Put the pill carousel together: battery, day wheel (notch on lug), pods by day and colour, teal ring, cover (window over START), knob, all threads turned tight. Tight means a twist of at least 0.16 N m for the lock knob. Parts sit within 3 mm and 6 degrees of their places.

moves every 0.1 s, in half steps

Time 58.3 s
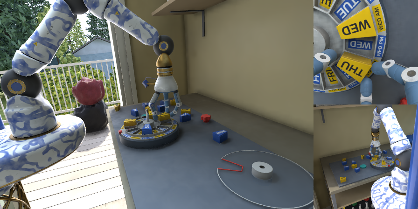C517 R506559421497600500586502551043t500446646i515510645m485510644e440451420

Rt500503501i503501502m496501502
Rm499500502
hold
Rt500501500i499499500m501499501
hold
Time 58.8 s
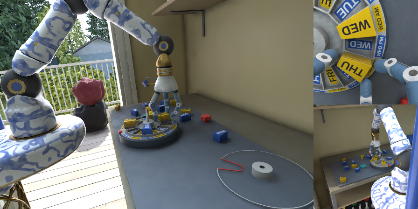C517 R506559421497600500586502551047t500447647i518511646m482511647e440451420

hold
hold
R500484500
R500470502
R499468514500492500500
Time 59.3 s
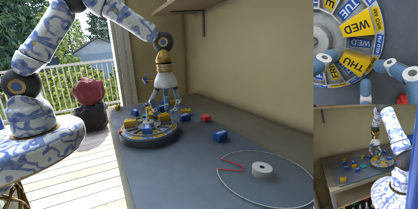C517 R506555421497600500586502551047t500447647i518511646m482511647e438450420

R498474534500480500500
R498486563500464500500
R499496588500452500500
R497502602500444500500
